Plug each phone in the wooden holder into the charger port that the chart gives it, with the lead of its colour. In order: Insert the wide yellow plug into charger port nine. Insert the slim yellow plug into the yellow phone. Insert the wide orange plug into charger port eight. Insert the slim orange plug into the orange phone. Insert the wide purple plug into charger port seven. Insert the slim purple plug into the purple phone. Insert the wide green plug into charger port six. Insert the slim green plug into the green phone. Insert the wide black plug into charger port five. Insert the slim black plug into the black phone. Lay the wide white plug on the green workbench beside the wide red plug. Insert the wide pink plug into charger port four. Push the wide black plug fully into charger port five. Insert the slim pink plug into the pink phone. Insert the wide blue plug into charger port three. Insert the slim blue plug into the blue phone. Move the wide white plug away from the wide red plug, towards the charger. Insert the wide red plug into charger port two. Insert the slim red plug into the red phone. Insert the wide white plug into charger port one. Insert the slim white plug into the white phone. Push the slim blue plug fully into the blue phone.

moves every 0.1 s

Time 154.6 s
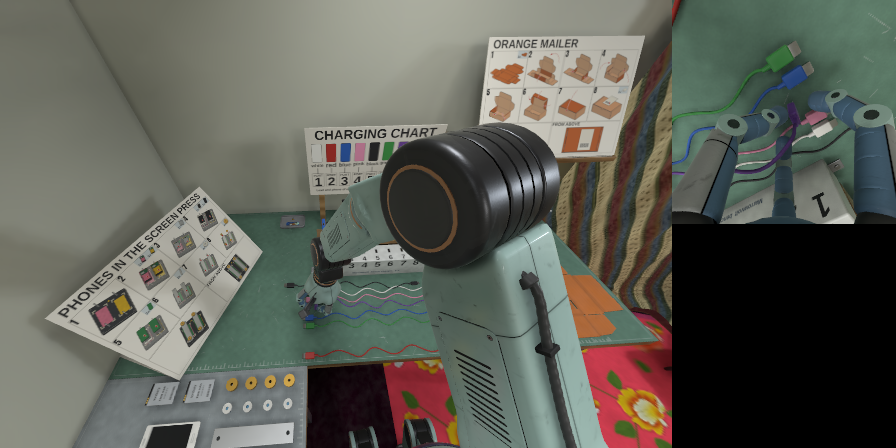C545 R489665332485599498448494585033t500496646i529517647m470517647e526532292

Rm495503500
Rm495503500
Rm496503500
R501501500m497502500
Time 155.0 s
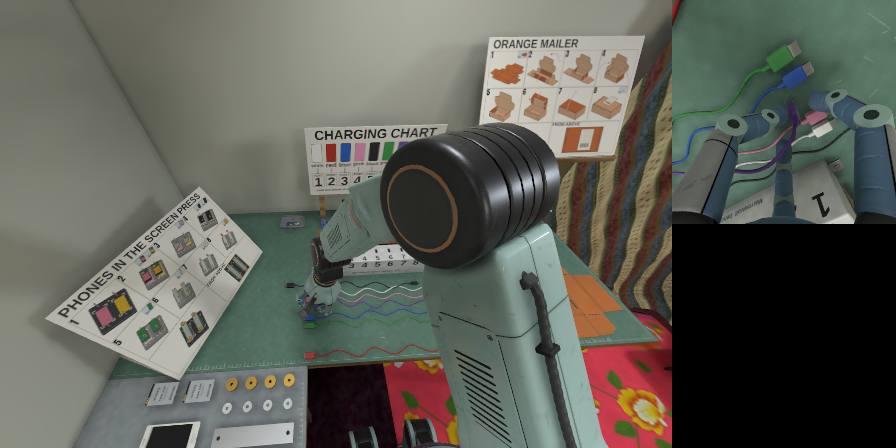C545 R489665332485599498448494585037t500496646i529517647m464521647e526532292

R503503500
R505503500
R505502500
R505501501
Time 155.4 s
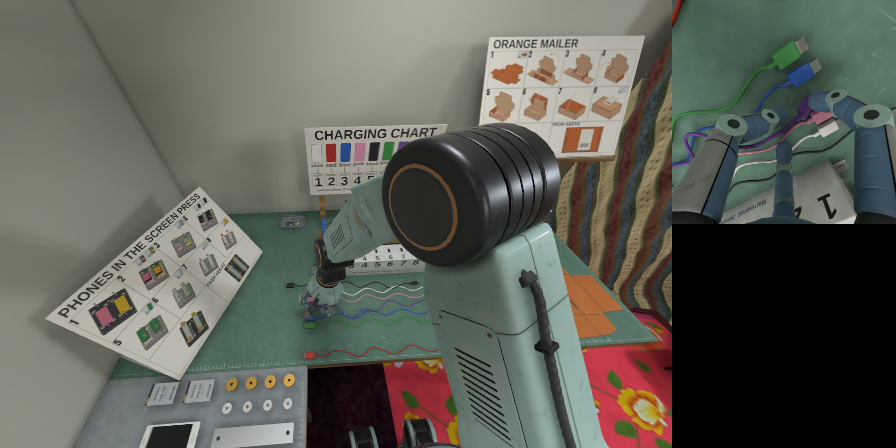C545 R491666332485599498448494585038t500496646i529517647m463522647e527532293

R505501501
R504502500
R504502500
hold
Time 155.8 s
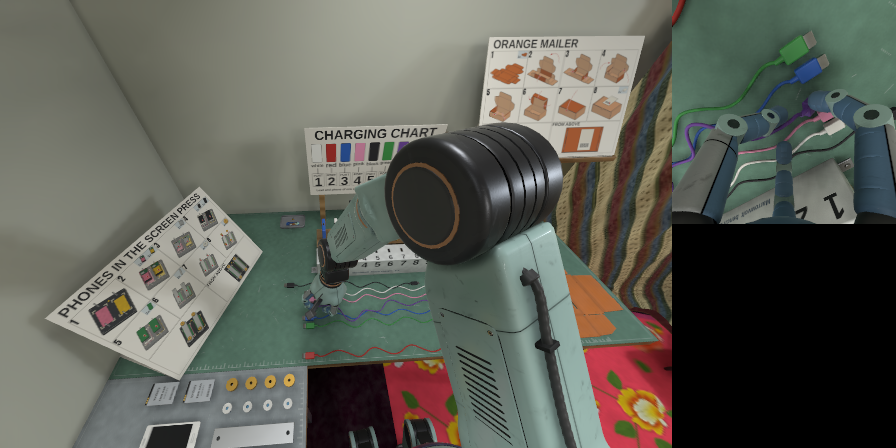C545 R493667332485599498449494585038t500496646i530517647m463522647e528532293

hold
hold
R500495500
R499489501
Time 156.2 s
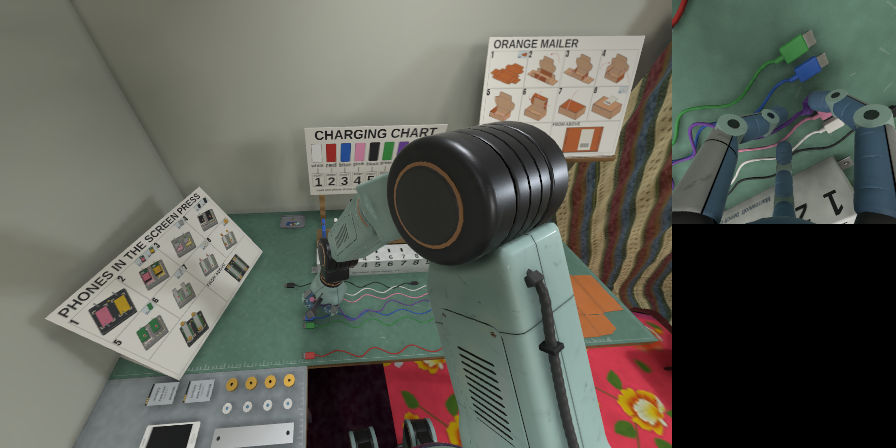C545 R493665332485599499448493585038t500496646i530517647m463522647e528531293

R495490504500500499500
R490495508501500498500
R488497510501500497500
R488497509501501497500
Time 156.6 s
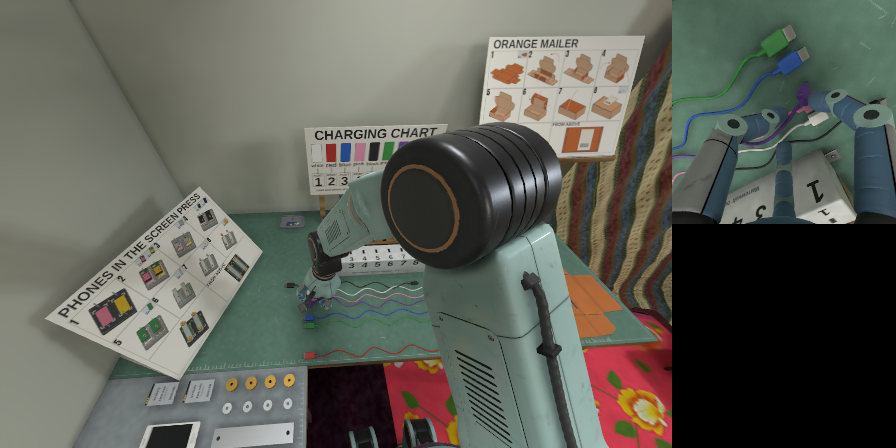C545 R490663335488599499448494585038t500496646i530517647m463522647e527531292

R493498506
hold
R500500500
hold
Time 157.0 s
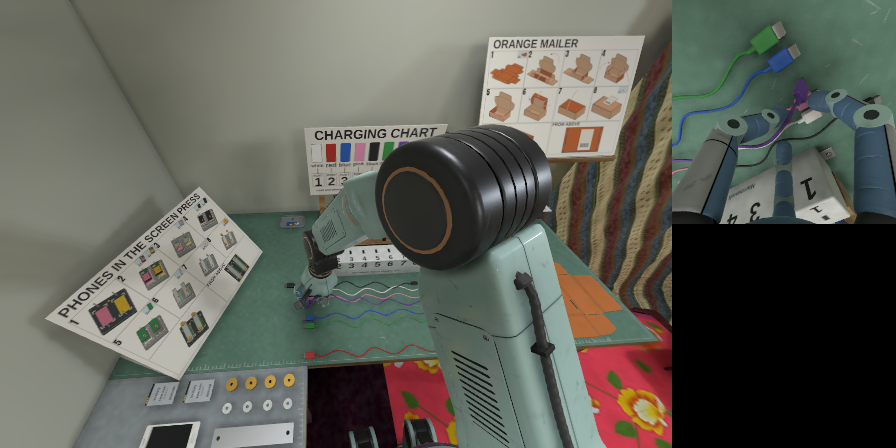C545 R488662337489599500449494586038t500496646i530517647m463522647e525532292

Rt500496499m505497500
Rm503498501
hold
Rt500494501m503498501
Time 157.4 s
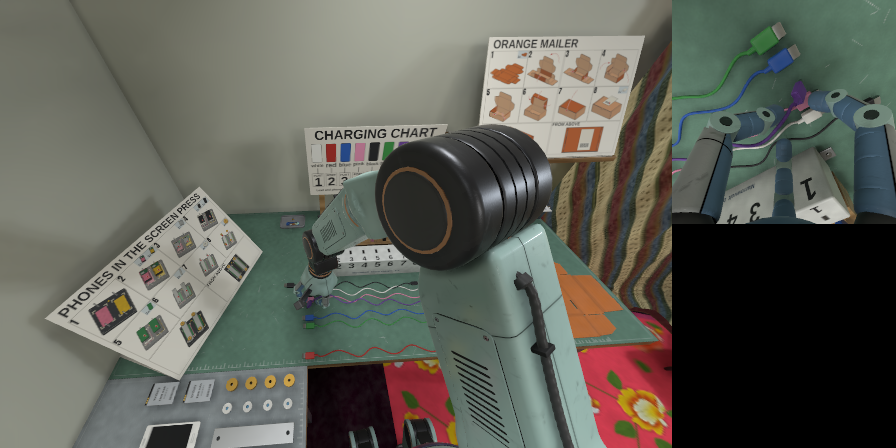C545 R488662337489599500449494586038t500492645i530517647m466520647e525532292

Rt500493502m503498501
hold
Rm503498501
Rm503498501
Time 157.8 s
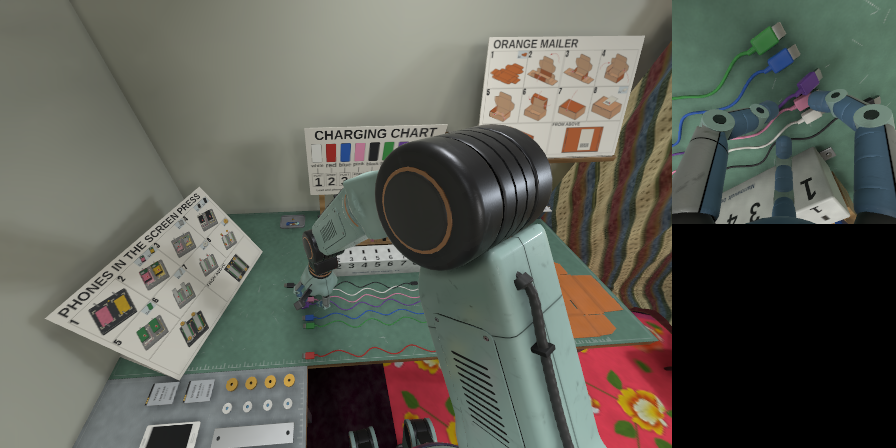C545 R488662337489599500449494586040t500485647i530517647m469518648e525532292

Rm503498501
Rm504498500
Rm505498500
Rm505497500
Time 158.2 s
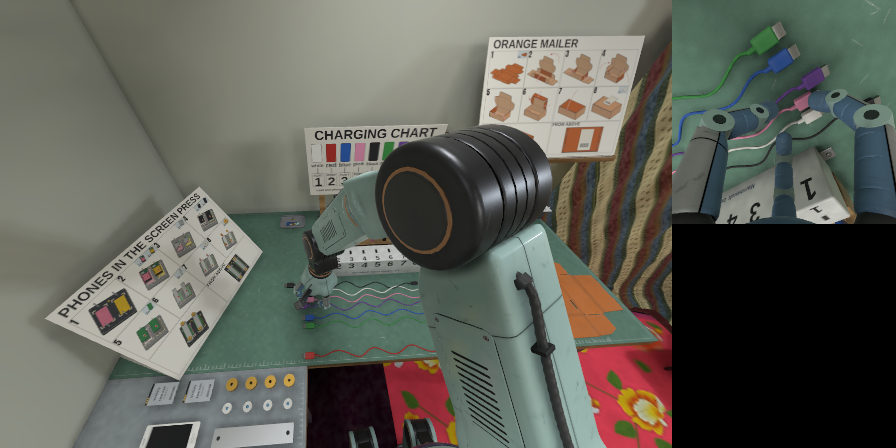C545 R488662337489599500449494586037t500485647i530517647m474515649e525532292

Rm505497500
Rm505497499
Rm505497499
Rm505497499
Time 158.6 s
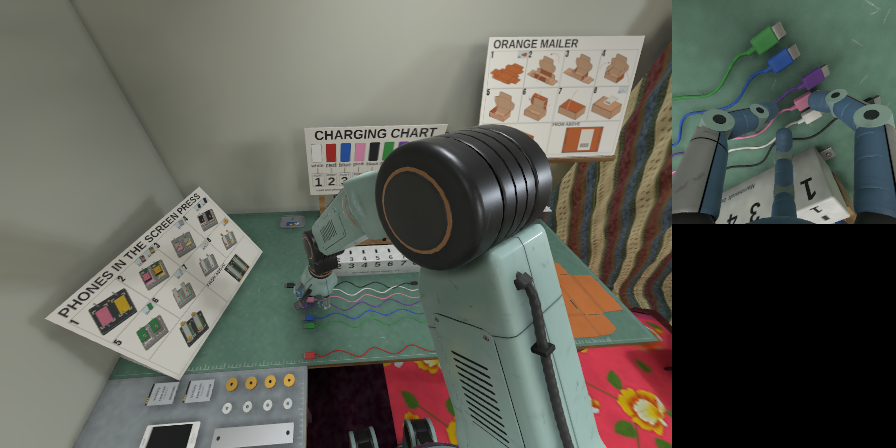C545 R488662337489599500449494586032t500485647i530517647m479512648e525532292

Rm505497499
Rm505497499
Rm505497499
hold
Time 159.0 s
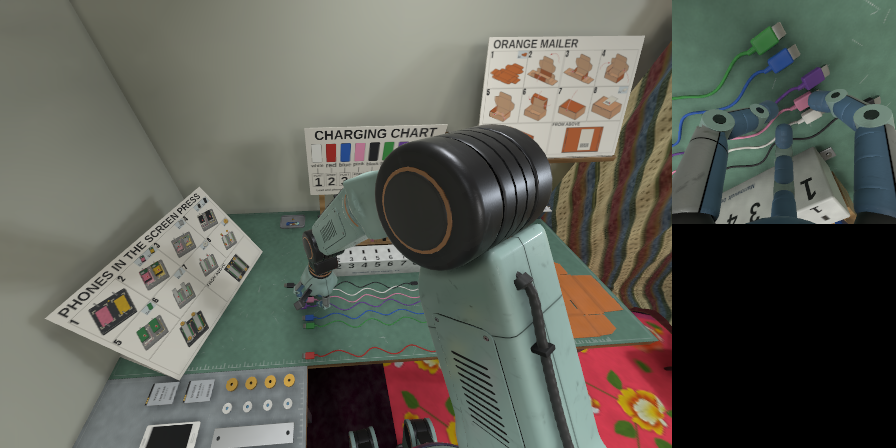C545 R488662337489599500449494586028t500485647i530517647m485509647e525532292

hold
hold
hold
R495503499505499498500
R491505497511499497500
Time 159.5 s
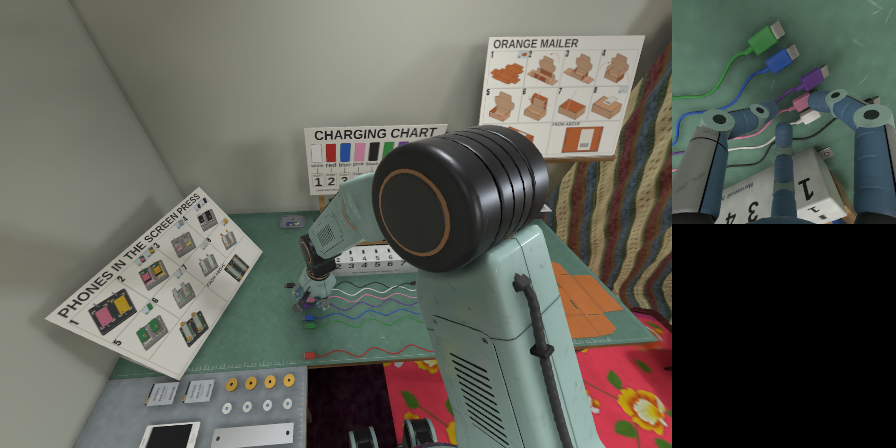C545 R486663337491599505448491585027t500485647i529517647m486508647e524532292

R488505496513499498500
R488505496513499498500
R489505496513499497500
R489506496512499498500
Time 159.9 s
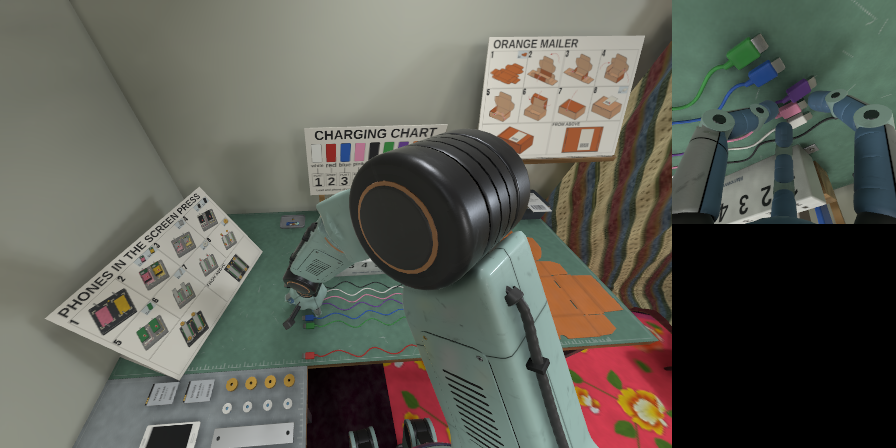C545 R482665336495597524446477581027t500485647i529517647m486508647e520532288

R492508497507499499500
R497509499
R500507501
R500504501
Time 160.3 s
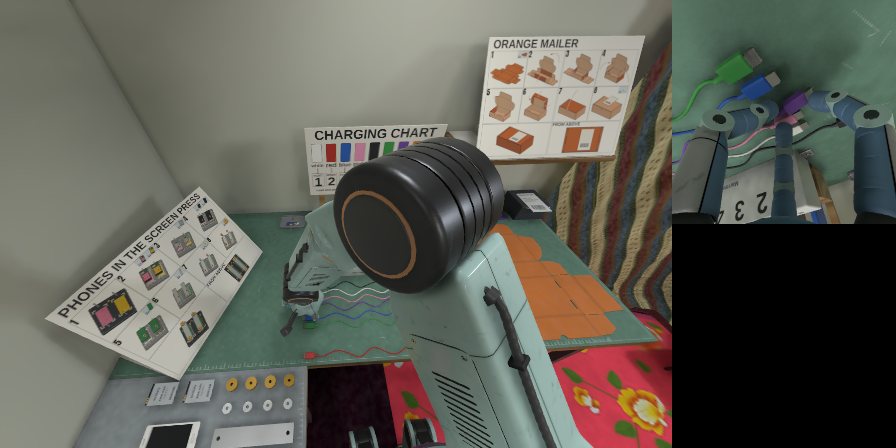C545 R480669335495596528445474580027t500485647i529517647m486508647e516533289

R497501501
R493500502
R490500501
R489500500
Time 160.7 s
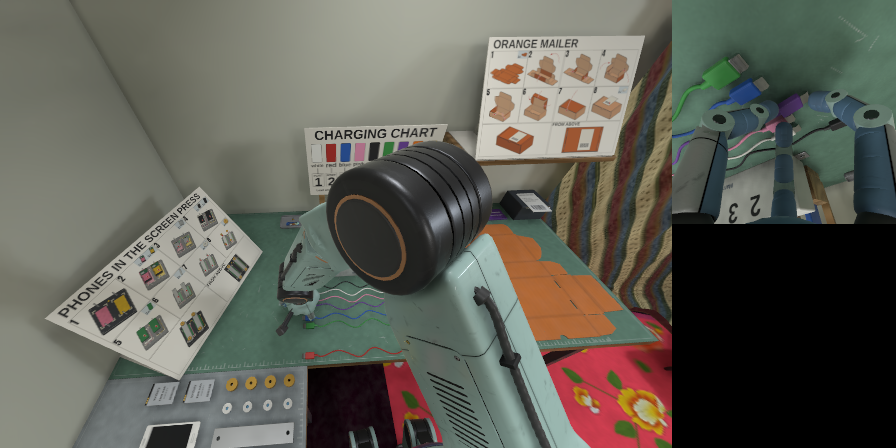C545 R477669336495596528445474580027t500485647i529517647m486508647e515534289

R488500500
R488500499
R489500500
R489501500
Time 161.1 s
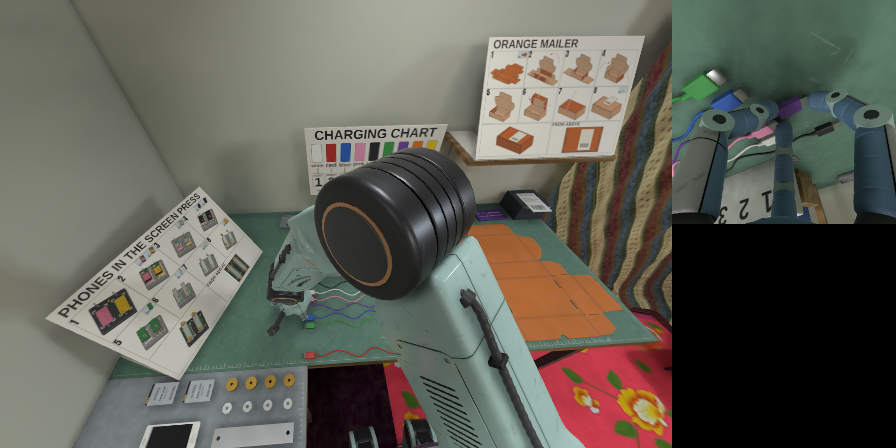C545 R472669336495596528445474580027t500485647i529517647m486508647e512536289

R488501499
R489499499
R495496499
R500494500
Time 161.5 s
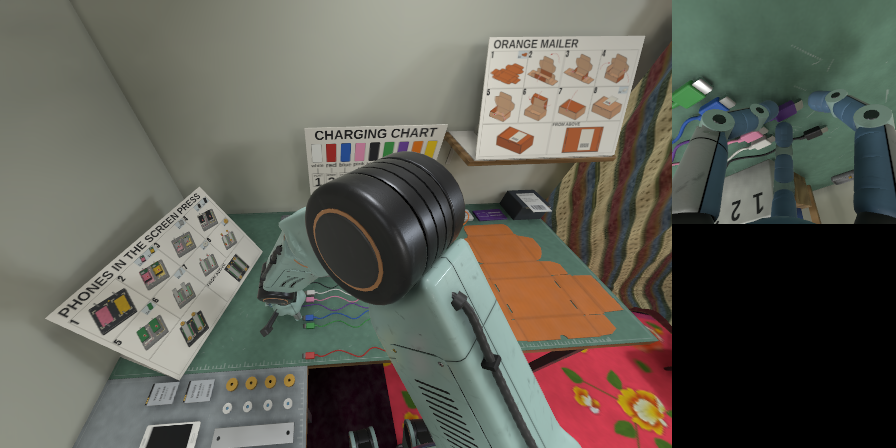C545 R469668335495596528445474580027t500485647i529517647m486508647e511536288

R503493502496501501500
R504493504490503502500
R504492505487503503500
R504491505485503503500
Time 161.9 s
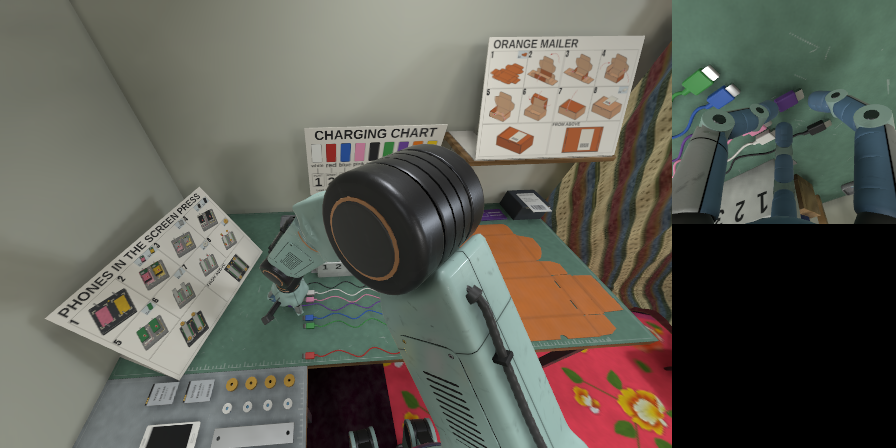C545 R470665336493598517449482584027t500485647i529517647m486508647e514535290

R503492504486502503500
R502493503488502503500
R501496502493501502500
R500499501497500501500
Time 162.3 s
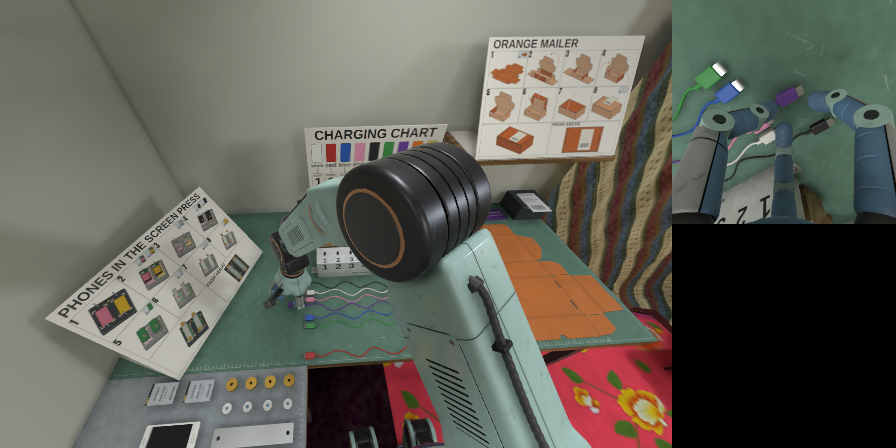C545 R471662337489599500452494587027t500485647i529517647m486508647e517536293

hold
hold
R505506500500503495500
R509511499501506492500
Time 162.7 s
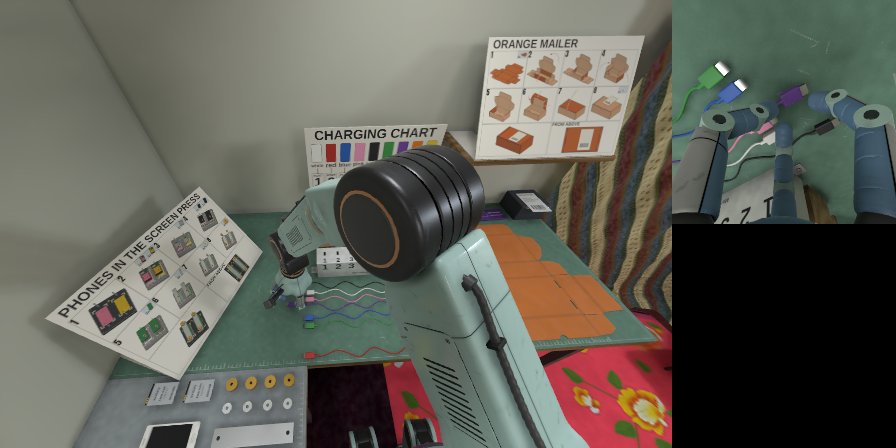C545 R472664337494600500454497589027t500485647i529517647m486508647e516537293

R507514499501505493500
R504513499500503496500
R502511499
R500507500
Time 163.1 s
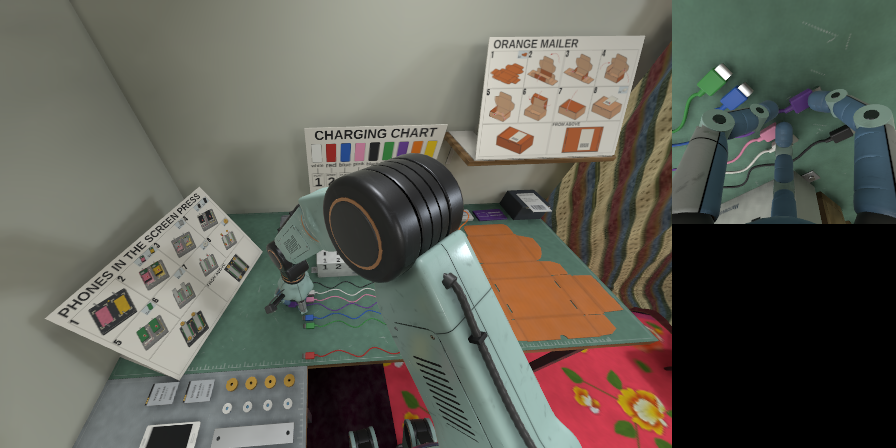C545 R474669337499600500457499590027t500485647i529517647m486508647e514540295

R499505500500500502500
R499505500500500504500
R499505500501500506500
R499505500501500507500i501501501
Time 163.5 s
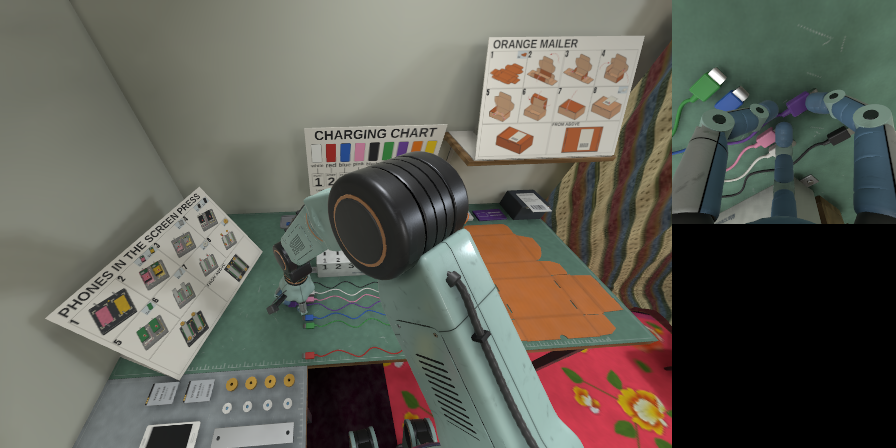C545 R473670337491600501458495590025t500485647i527516645m486508647e515540296

R499505500500500505500
hold
Rt500499500
hold
Rt500505500m503498500
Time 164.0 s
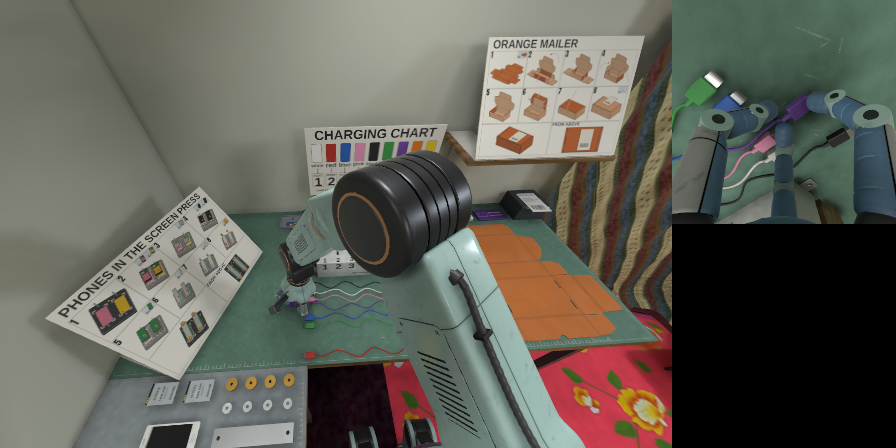C545 R473671337488599501458494590026t500485646i528516646m487508647e516540296

hold
hold
Rt500501500m501500500
Rt500499501m499501501
Rt500498501i501501501m502499500
Rt500497501
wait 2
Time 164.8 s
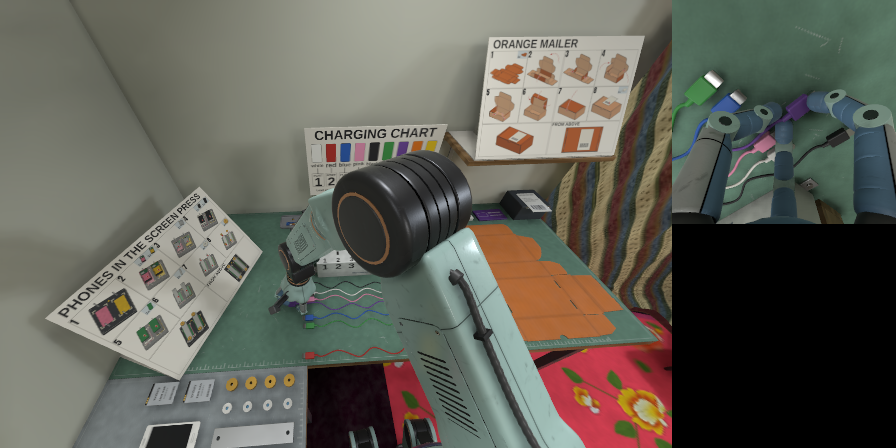C545 R473671337488599501458494590021t500489647i529516646m490505647e516540296

hold
R498501500t500505500i496498500m505497500
R497501500
R497501500t500506499i496498500m501500499
R497502500t500503499i496498500
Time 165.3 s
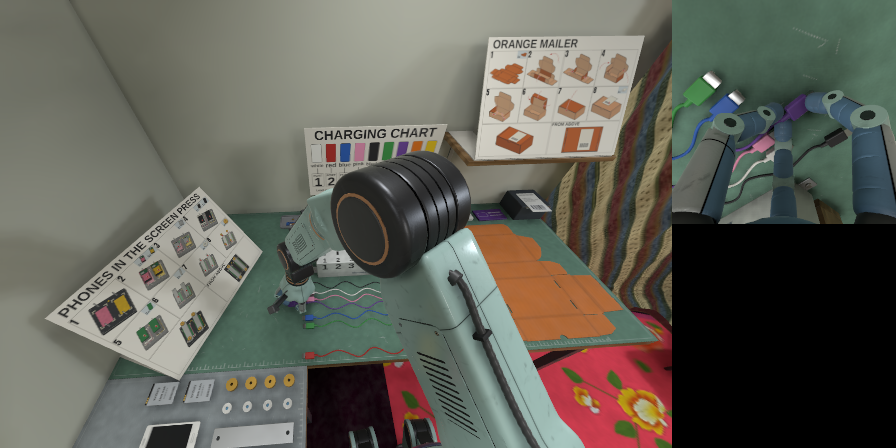C545 R472670337488599501458494591017t500491648i527516647m491504648e515540296

R496502500t500501499i495497500
R496501500
Ri496497500
R498500501i495497500m501500500
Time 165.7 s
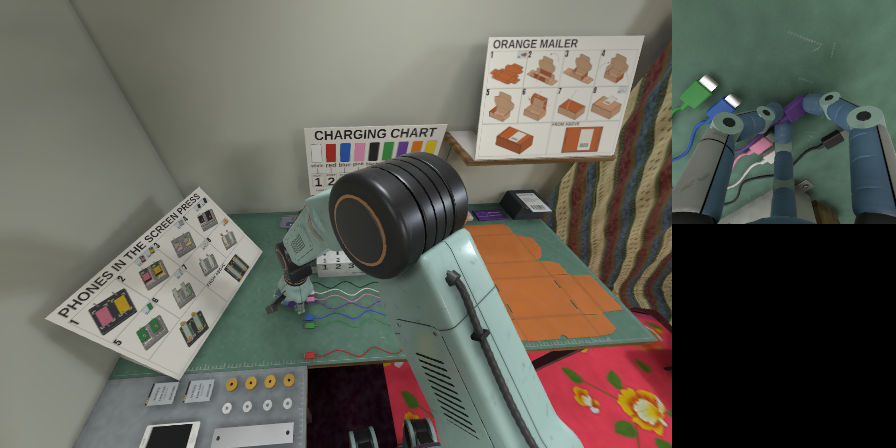C545 R471670337488599501458494590016t500490647i524514647m490505647e515540296

R498498500
R499496500i494497499
R500493500i494496499
R500491500500500499500t500505498i494496497m506497497
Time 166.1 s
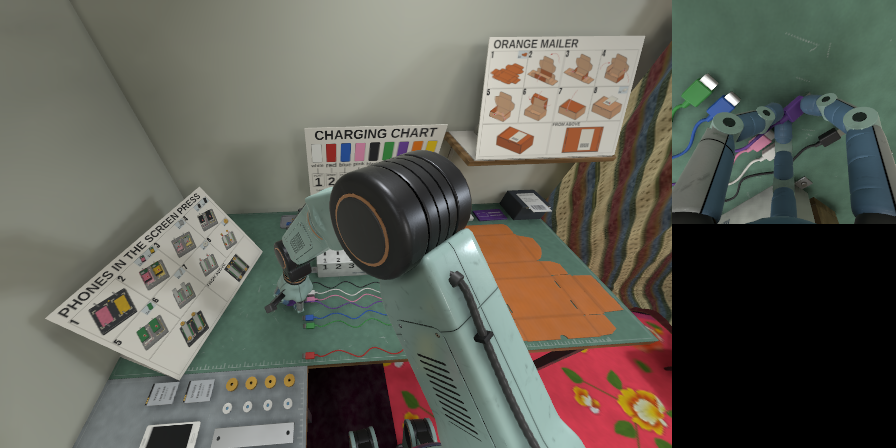C545 R471669337488599501458494590015t500491647i522513648m490505647e516539295

R499493500500500494500t500509496i489493495m511494494
R499496500499500488500t500509495i488493494m512494493
R499497500498500483500
R499496500498500479500t500508496i487492494
